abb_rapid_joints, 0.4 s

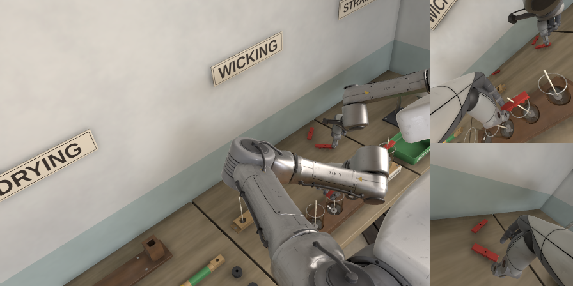R joints 50 72 -71 89 -142 56 -74, 649 -472 47, 19 10 -98, 62 -78 4, 30, tips 13 19 134, 16 83 135, 7 47 80, -10 44 72. L joints 90 0 -101 108 50 -97 133, 444 -194 121, 4 10 -99, -100 -4 -4, 3, tips 16 -36 134, 17 -63 136, 7 -49 68, -11 -47 60. Torso joints 778. Base. Camera -53 475 1040, 66 -40 -64, -61 -78 -14
T_ROB_R: MoveAbsJ [50.4,71.8,-70.9,88.7,-141.8,56.3,-74.0], vmax, fine, tool0;
T_ROB_R: g_MoveTo 29.9;
T_ROB_R: Set_thumb [13.4,18.8,134.0];
T_ROB_R: Set_index [16.4,82.8,135.4];
T_ROB_R: Set_middle [6.6,47.2,80.5];
T_ROB_R: Set_ring [-10.5,43.7,71.7];
T_ROB_L: MoveAbsJ [90.0,-0.2,-100.8,108.0,50.2,-97.2,133.2], vmax, fine, tool0;
T_ROB_L: g_MoveTo 3.5;
T_ROB_L: Set_thumb [16.2,-36.4,134.0];
T_ROB_L: Set_index [17.3,-63.4,135.6];
T_ROB_L: Set_middle [7.3,-48.7,67.6];
T_ROB_L: Set_ring [-10.9,-46.8,60.3];
Set_torso [777.9];
Set_base [0.0,0.0,0.0];

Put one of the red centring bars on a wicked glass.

T_ROB_R: g_MoveTo 27.0;
T_ROB_R: Set_thumb [13.3,19.6,134.0];
T_ROB_R: Set_index [16.4,78.0,135.4];
T_ROB_R: Set_middle [6.6,47.1,79.4];
T_ROB_R: Set_ring [-10.4,43.7,71.6];
T_ROB_L: MoveAbsJ [89.0,-1.0,-101.8,106.5,49.3,-96.5,133.1], vmax, fine, tool0;
T_ROB_L: g_MoveTo 0.4;
T_ROB_L: Set_thumb [17.2,-48.3,130.1];
T_ROB_L: Set_index [18.8,-52.2,131.7];
T_ROB_L: Set_middle [7.2,-48.7,67.5];
T_ROB_L: Set_ring [-10.9,-46.9,60.3];
Set_base [-0.1,0.0,0.0];
